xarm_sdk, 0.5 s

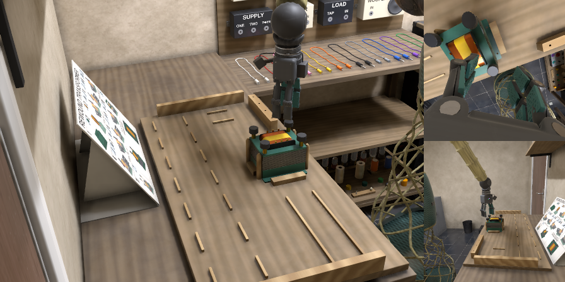R 644 -141 167, 0 0 -100, -81 -59 0, 65. Camera 1353 739 728, -41 -76 -51, -86 50 -5
arm.set_servo_cartesian([643.9, -140.5, 166.8, -180.0, 0.0, -53.7])
arm.set_gripper_position(490)

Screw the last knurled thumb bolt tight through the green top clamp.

arm.set_servo_cartesian([681.7, -216.3, 238.9, -179.8, 0.0, -54.2])
arm.set_gripper_position(609)
